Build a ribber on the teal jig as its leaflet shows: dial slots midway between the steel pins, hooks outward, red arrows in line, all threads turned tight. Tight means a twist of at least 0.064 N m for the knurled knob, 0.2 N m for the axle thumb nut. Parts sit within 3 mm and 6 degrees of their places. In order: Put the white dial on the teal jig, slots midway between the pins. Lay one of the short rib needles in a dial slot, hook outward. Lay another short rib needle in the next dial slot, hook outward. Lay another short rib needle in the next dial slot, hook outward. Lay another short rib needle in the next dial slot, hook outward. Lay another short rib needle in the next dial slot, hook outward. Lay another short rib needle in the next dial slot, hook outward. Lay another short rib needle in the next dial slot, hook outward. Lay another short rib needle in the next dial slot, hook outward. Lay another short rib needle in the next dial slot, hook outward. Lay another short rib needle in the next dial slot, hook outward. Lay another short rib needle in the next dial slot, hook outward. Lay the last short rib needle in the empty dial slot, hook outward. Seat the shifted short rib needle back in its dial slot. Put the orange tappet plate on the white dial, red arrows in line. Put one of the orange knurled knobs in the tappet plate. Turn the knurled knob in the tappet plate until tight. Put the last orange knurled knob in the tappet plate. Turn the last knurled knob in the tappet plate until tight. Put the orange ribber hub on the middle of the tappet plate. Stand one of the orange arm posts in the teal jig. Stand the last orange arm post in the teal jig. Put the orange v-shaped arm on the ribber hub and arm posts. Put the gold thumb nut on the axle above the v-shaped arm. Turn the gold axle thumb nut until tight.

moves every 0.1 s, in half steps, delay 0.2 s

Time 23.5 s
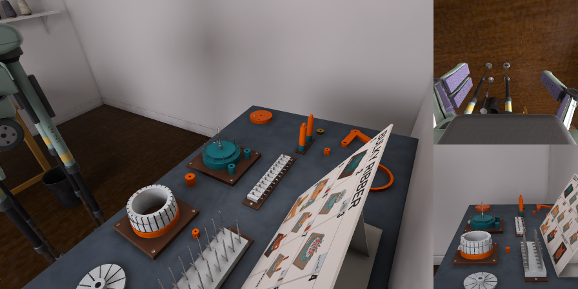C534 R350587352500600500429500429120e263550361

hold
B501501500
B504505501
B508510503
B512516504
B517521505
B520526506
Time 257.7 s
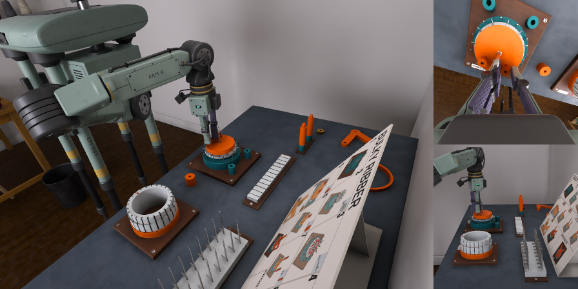C534 R485603413500600500469500405018e409551365

R503498501500390500500e531562476
R502498499500382500500e519534489
R502500499500378500500e509514496
R500500500500380500500e505508497
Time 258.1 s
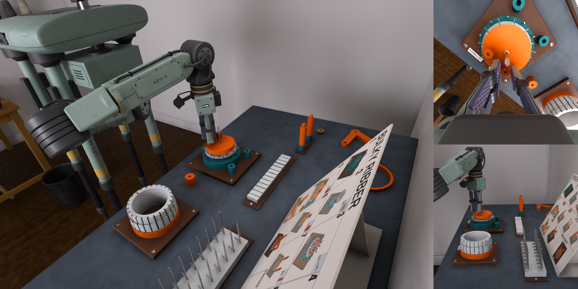C534 R486603413500600500538500407018e414560362

R500500500500378500500e503498501
R500500500500378500500e495486504
R500500500500382500500e499494503
R500500500500380500500e503502501
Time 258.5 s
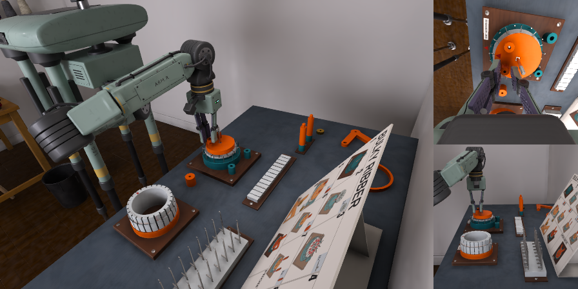C534 R486603413500600500595500470018e414560362

R500500500500380500500e501496502
R501500502500380500500e501494502
R500500500500380500500e502502499
R500502500500380500500e502504499
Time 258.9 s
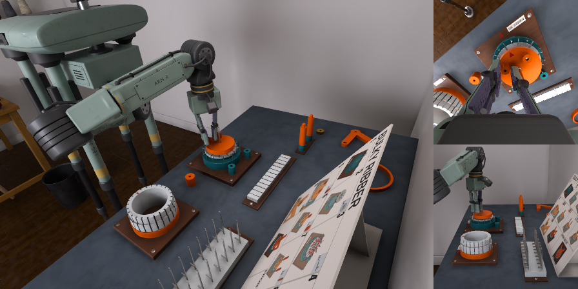C534 R486603413500600500590500544018e414560362

R500500500500380500500e498496501
R500500500500378500500e505510497
R500500500500378500500e517538489
R500504500500380500489e529558486
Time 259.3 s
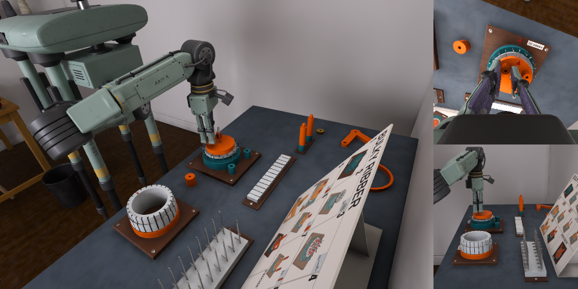C534 R486603413500600500513500599018e414561361

R500504500500410500500
R500502500498456501500
R500500500498490501500
hold
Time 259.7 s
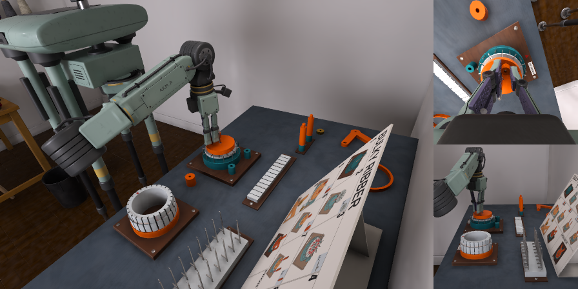C534 R486603413500600500453500588015e419570359

hold
hold
R500500500500530500500
R500500500500578500500e478458509
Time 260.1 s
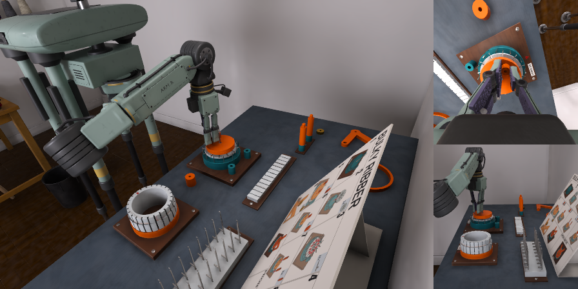C534 R486603413500600499453501588014e419570359

R500500500500610500500e467438514
R500500500500620500500e465432519
R500500500499622498500e467432523
R500500500499622498500
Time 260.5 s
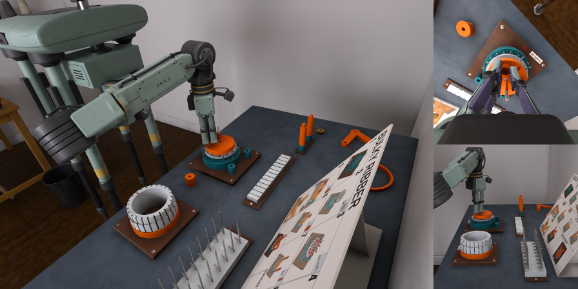C534 R486603413499600500518500598014e414559362

R500502500500622500500e483464515
R500502500500618500500e495494503
R499502498500618500500e503510496
R502502499500620500500e502502499
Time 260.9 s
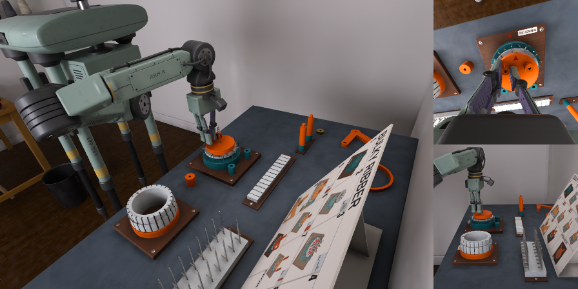C534 R486603413500600500588500548014e410551365

R502502499500622500500e500500500
R502502499500618500500e500502500
R502502499500620500500e498498501
R503502501500622500500e500500500
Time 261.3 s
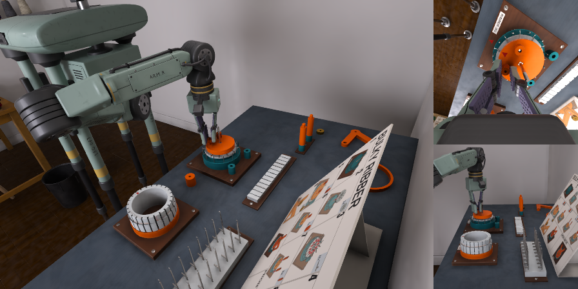C534 R485603413499600501593501464014e410551365

R503502501499620498500e502504499
R503502501499622498500e504508498
R502502499499620498500e498500501
R504502498500618500500e500500500
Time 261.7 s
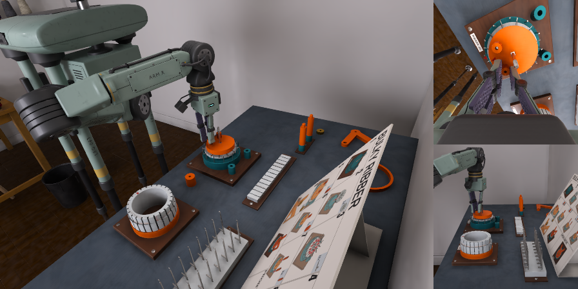C534 R485603413500600500531501405014e409551365

R504502500500588500500e503506496
R504502500499542498500
hold
hold
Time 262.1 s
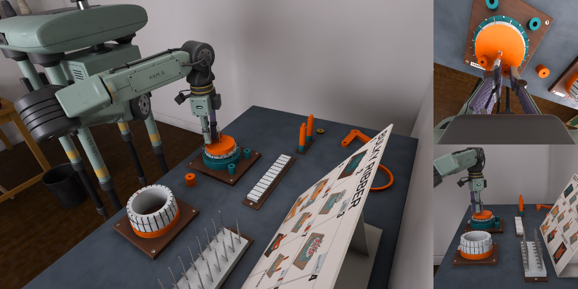C534 R485603413500600500470500405013e410552365

R500500500500500500500
hold
hold
hold
R500500500500498500510
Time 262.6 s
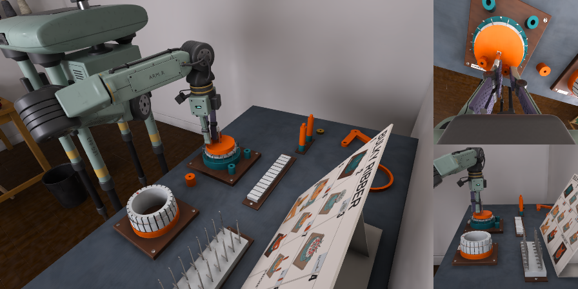C534 R485603413500600500470500405013e409551365

R500500500500500500505
hold
hold
R500500500500494500500
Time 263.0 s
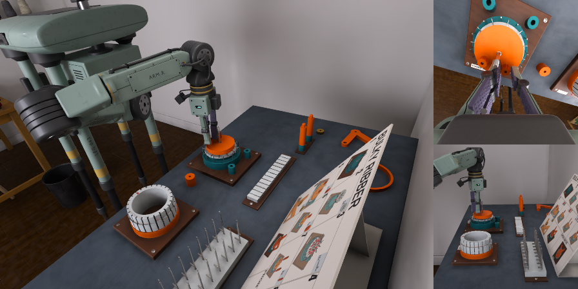C534 R485603413500600500470500405019e409552365

R503498501500456500500
R504496500502410499500e523552480
R502498499502386499500e523550482
R500500500500380500500e515528490
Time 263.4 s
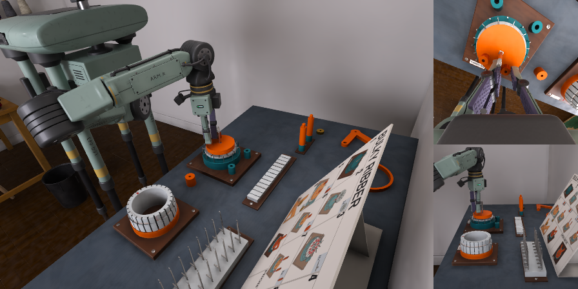C534 R486603413500600501501501400019e412557363

R500500500498378501500e508504498
R500500500500378500500e501496502
R500500500500380500500e504502500
R500500500500380500500e502500499
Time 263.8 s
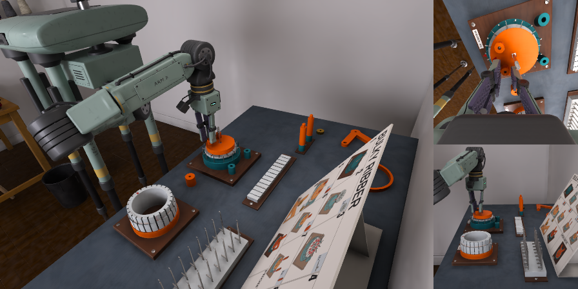C534 R486603413500600501578501437019e414560362

R500500500500378500500e501496502
R500500500500380500500e502502499
R500500500500380500500e504506498
R501500502500380500500e501496502
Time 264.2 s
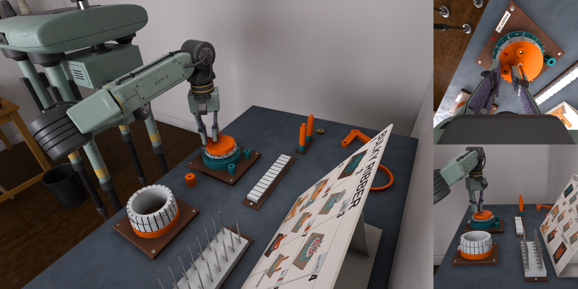C534 R485603413500600500598500519018e414561361

R500500500500378500500e501496502
R500500500500382500500e502504499
R500500500500378500500e500500500
R500500500500380500500e507514496
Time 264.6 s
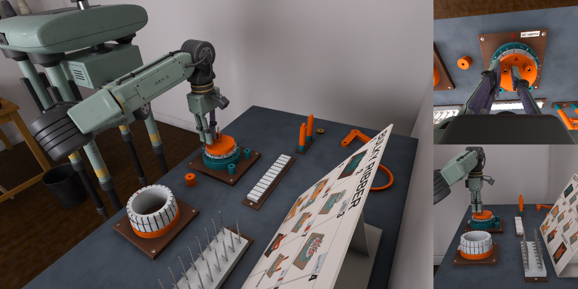C534 R486603413500600500548500587019e414561361

R500502500500378500500e522542489
R500506500500384500489
R500504500500424500500e522544491
R500502500500468500500
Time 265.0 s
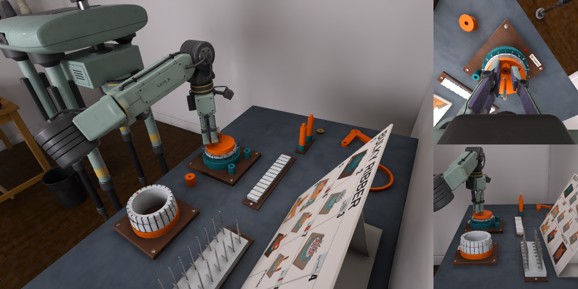C534 R486603413500600500475500597019e416565360

hold
hold
hold
R500500500498506501500
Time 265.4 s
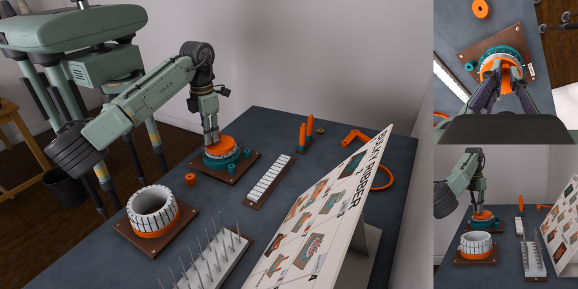C534 R486604413500600500452500588014e419571359

R500500500500546500500e487472506
R500500500500590500500
R499500498500614500500e468438516
R500500500500618500500e468432520
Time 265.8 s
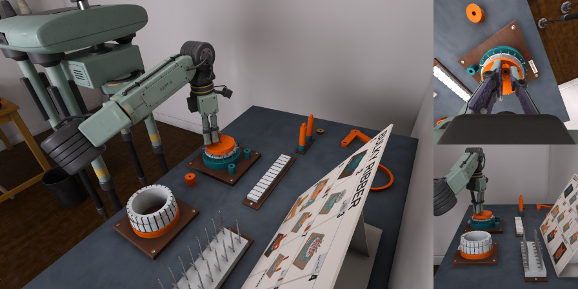C534 R486604413500600499483501599014e417566360

R500500500500622500500e468430525
R500500500500620500500e477452518
R499500498500620500500e486472511
R500502500500618500500e495492503
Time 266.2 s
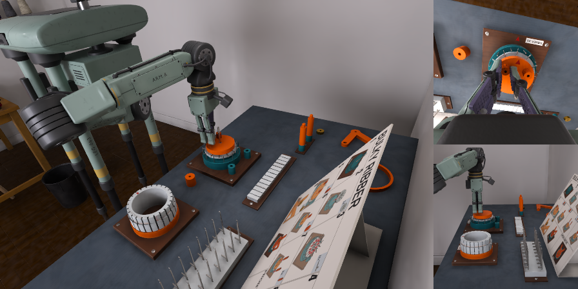C534 R486604413500600500556500583014e412555364

R500502500500620500500e500502500
R500502500498622501500e501496502
R500502500498620501500e500498500
R502502499500620500500e501506497
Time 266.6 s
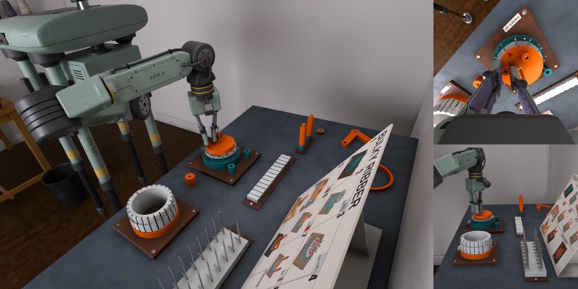C534 R485604413500600500600500500014e410551365

R502502499500620500500e503510496
R503502501499620498500e498498501
R503502501499622498500e496496502
R503502501499622498500e499502498
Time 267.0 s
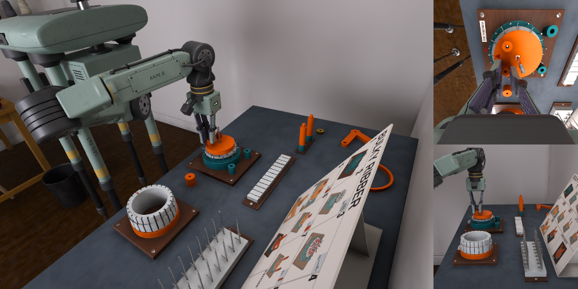C534 R485604413499600500572501431014e410552365

R504502500500620500500e502508495
R504502500500616500500e497498499
R504502500499576498500
R504502500499534498500
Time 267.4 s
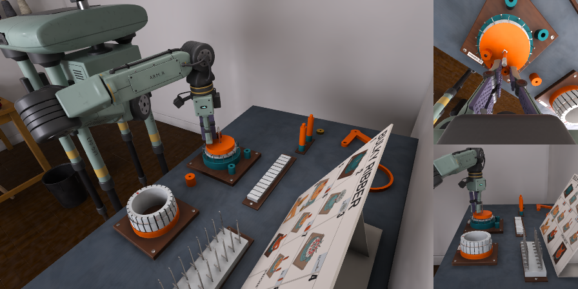C534 R485604413499600501484500401014e410551365

hold
hold
R500500500500500500500
hold
hold
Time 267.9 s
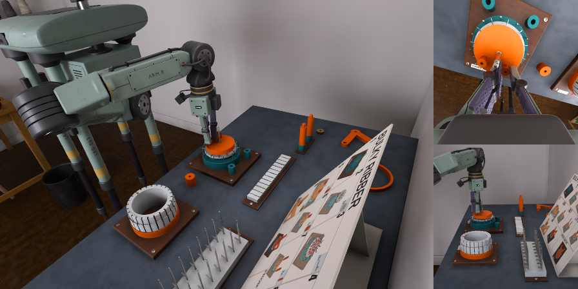C534 R485604413499600500469500405014e409550366

hold
R502500499500500500510
R500500500500500500505
R500500500500498500500
R502498499501464497500
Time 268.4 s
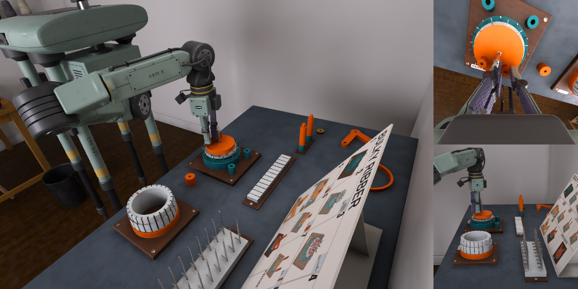C534 R485604413499600500469500405020e409550366

R504494500501416497500e522548481
R502496499500388500500
R500498500500382500500e524542486
R500500500500382500500e513520494
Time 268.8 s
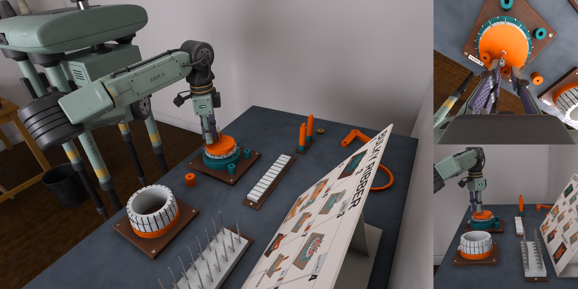C534 R485603413500600501519501402019e412559362

R500500500500378500500e506504499
R500500500500378500500e501496502
R500500500500380500500e497488504
R500500500500378500500e503498501
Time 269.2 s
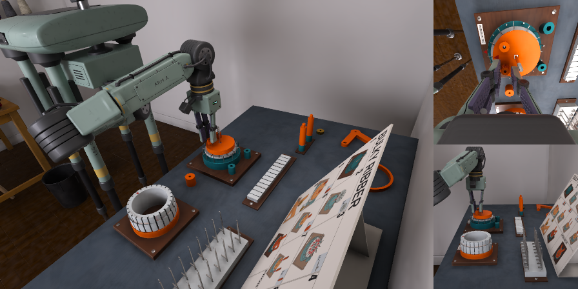C534 R486603413500600501587501451019e414561361

R500500500500378500500e503498501
R500500500500380500500e499494503
R501500502500380500500e503498501
R500500500500378500500e504506498
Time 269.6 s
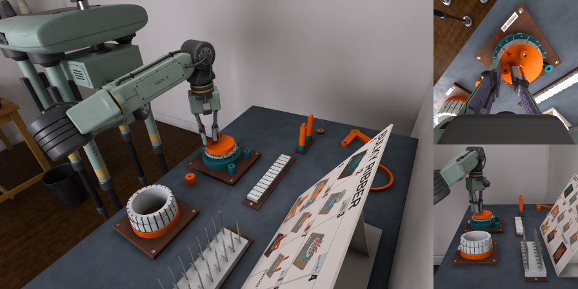C534 R486603413500600500594500535019e414560362

R500500500500380500500e500498500
R500500500500378500500e498496501
R500500500500380500500e504506498
R500502500500380500500e515534490
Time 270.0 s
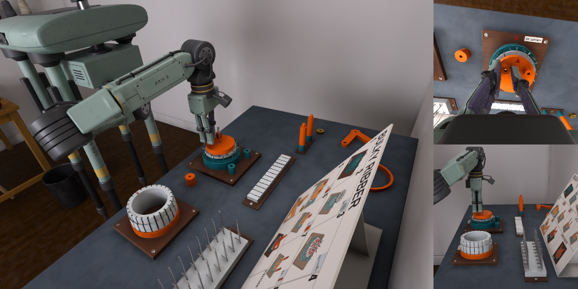C534 R486603413500600500533500595019e414560362

R500506500500382500488e526558485
R500506500500412500500
R500502500500462500500
hold
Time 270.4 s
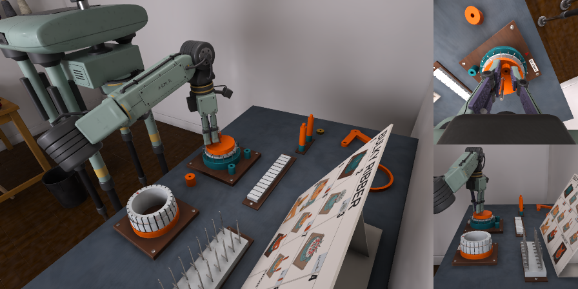C534 R486604413500600500456500590015e418569359

hold
hold
hold
R500500500500534500500e489478505
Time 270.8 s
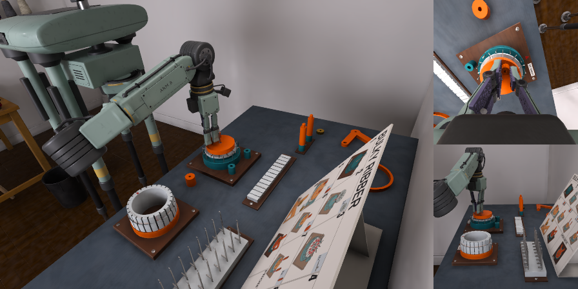C534 R486603413500600500452500588014e418570359

R500500500500582500500e477452511
R500500500500612500500e470436517
R500500500500620500500e468432520
R500502500500596500500
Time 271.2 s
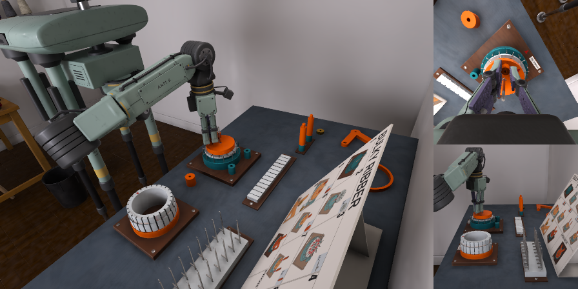C534 R486603413500600500500500600014e415561361

R499500498500564500500
R499500498500546500500e486472511
R500500500500542500500
R500500500498540501500e496484506
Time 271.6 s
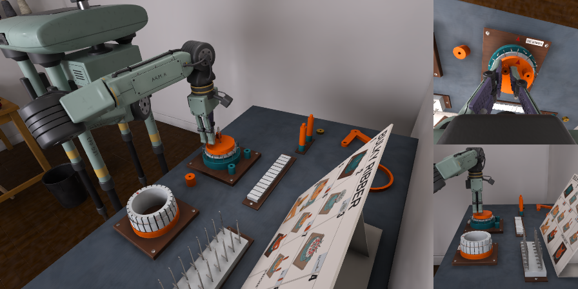C534 R486603413500600500548500588014e411554364

R500500500500540500500e505508497
R500502500500562500500
R500502500500594500500e498498501
R500500500498614501500e505508496
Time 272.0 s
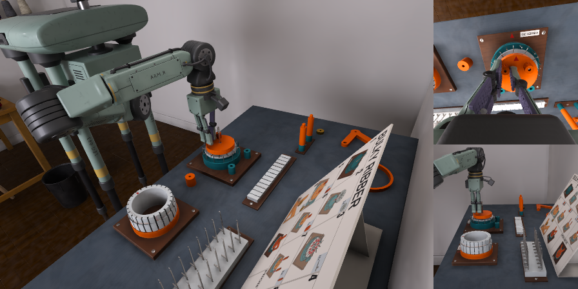C534 R486603413500600500578500562014e410551365

R500500500500620500500e505510496
R500502500500620500500e496496502
R500502500500622500500e495494503
R502502499500598500500
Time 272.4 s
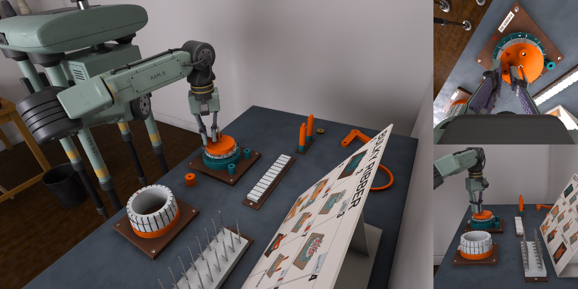C534 R485603413500600501599500483014e410552365

R502500499500566500500e500500500
R503500501500546500500e508514494
R503500501500540500500
R503502501499540498500e498498501
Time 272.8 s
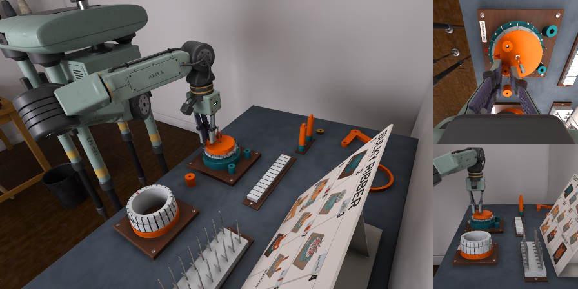C534 R485603413499600501575501433014e410552365

R504502498499540498500e503510496
R504502498499538498500e505512496
R504500500500540500500
R503500501500540500500
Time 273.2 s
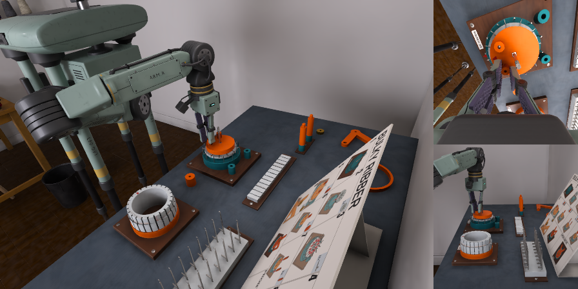C534 R485603413500600500553501415014e410553364

R503502501501540497500e497504499
R504502498501540497500e502514495
R500500500500496500500e501498502
hold
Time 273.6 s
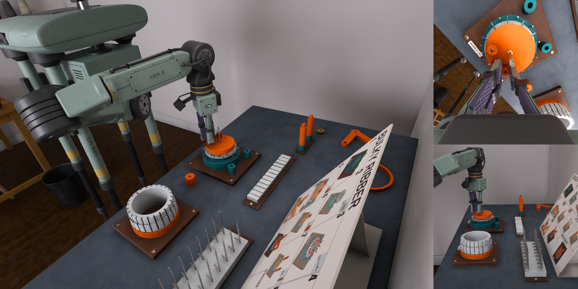C534 R485604413500600501526501403014e410552365

hold
hold
hold
R501500502500518500500e500500500
R501500502500534500500e505514493
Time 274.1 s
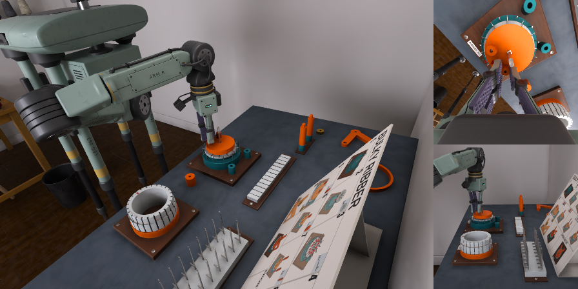C534 R485603413500600500534500406014e410551365

R500500500500526500500
hold
R500500500500502500500
hold
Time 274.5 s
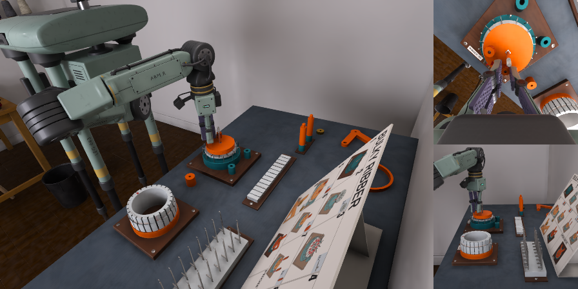C534 R485603414499600500518501402014e410553364

hold
R502500495500492500500
R500500491500484500510
R501500493500488500505
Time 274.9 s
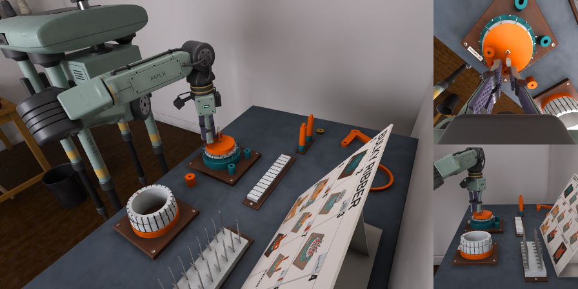C534 R485603413499600501520501402014e410553364

hold
hold
R500496500
R498478496500498500500
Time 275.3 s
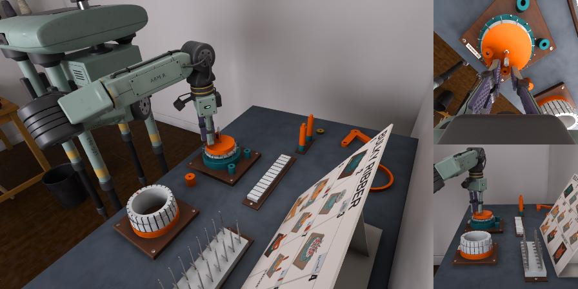C534 R485603412499600501525501403019e410555364

R495460489500496500508
R475464463500490500500
R454482438500482500518e430530498
R442506422500480500500e402524510
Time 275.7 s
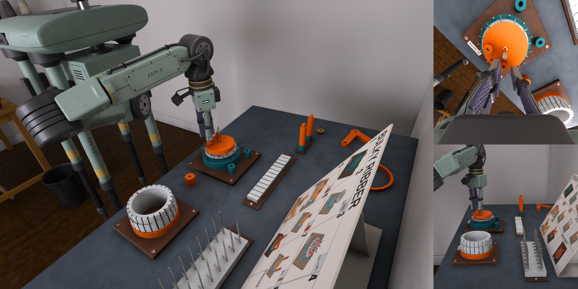C534 R483597409499600500529501404025e408555364

R442526426500478500513e399516520
R451550437500478500500e416526519
R461566448500480500500e430518521
R478562468498486501500e457512512
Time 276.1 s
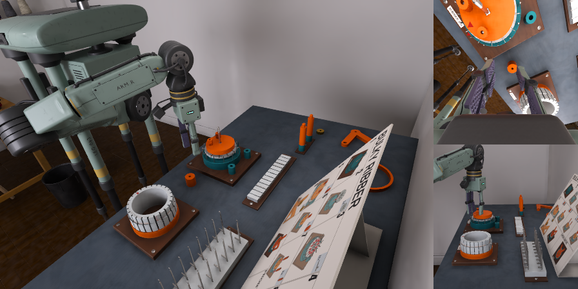C534 R472602394500600501544501410045e388561367

R489552487498490501500e479514503
R497532499
R500514500
R500502500
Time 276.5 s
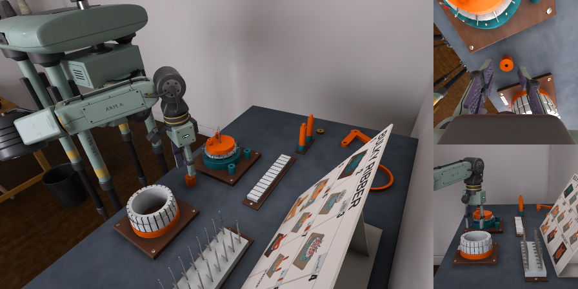C534 R469613390500600501551501414045e382564368

hold
hold
R500512500
R502524499
R502530499
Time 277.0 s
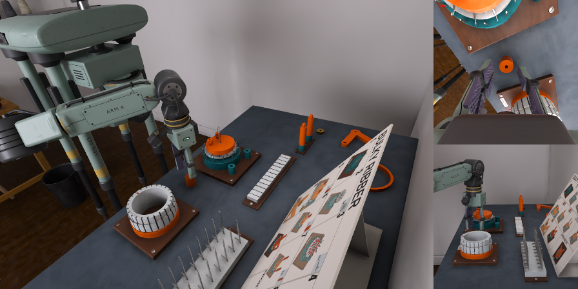C534 R469614390500600501550501414045e382564368

R500526500
R500518500
R500510500
hold
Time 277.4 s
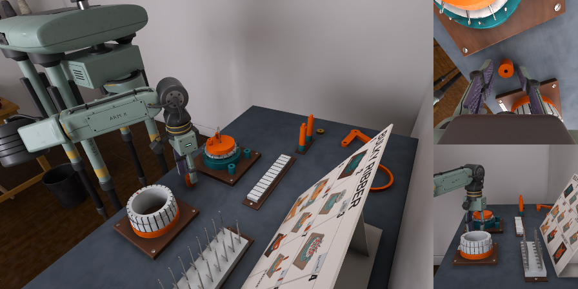C534 R469620390499600501550501414045e382567367

hold
hold
R500500500500500500474
hold
hold
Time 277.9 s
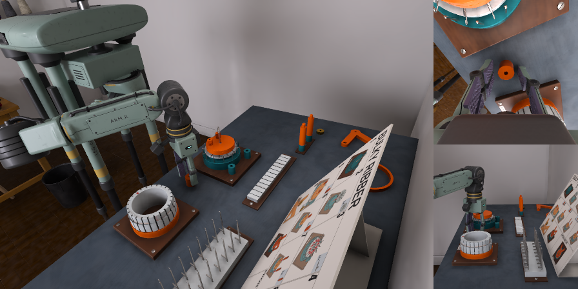C534 R469620390500600501550501414045e382568367

hold
hold
hold
hold
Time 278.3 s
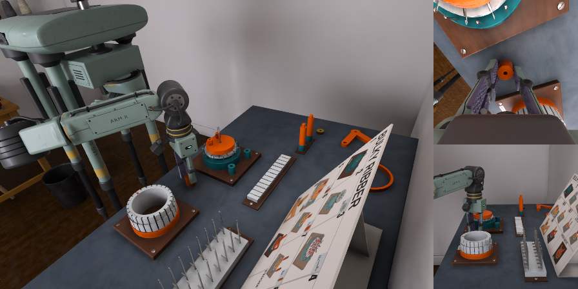C534 R469620390500600501550501414028e382567367

hold
R500498500
R500496500
R500478500500500500490
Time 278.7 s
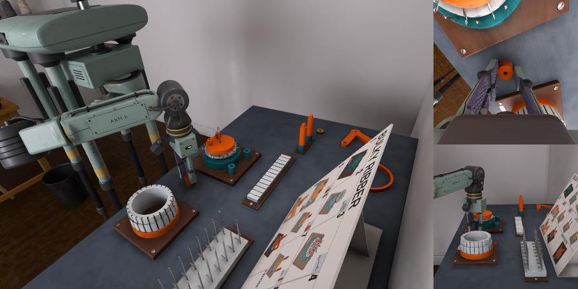C534 R469620390500600501550501414027e382567367

R503450501e503472505
R511424508e516454506
R522408518e532446502
R536402529e550436502
